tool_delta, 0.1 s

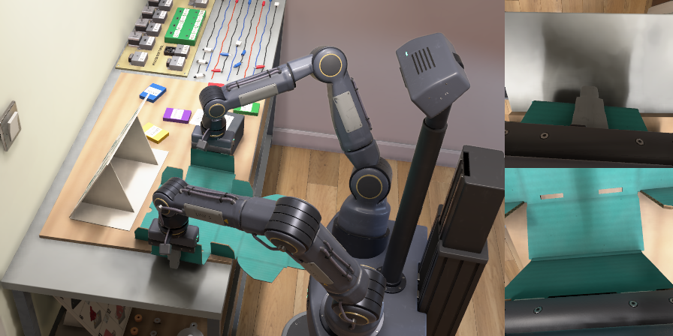R -42 1279 1435, 0 100 0, -98 0 21, 0. L -118 1280 1078, 0 100 0, -98 0 21, 0. Base. Camera 1330, 4 67 75, 100 -6 0

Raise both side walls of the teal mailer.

R523500474500502500500 L476500475500498500500 B500500500
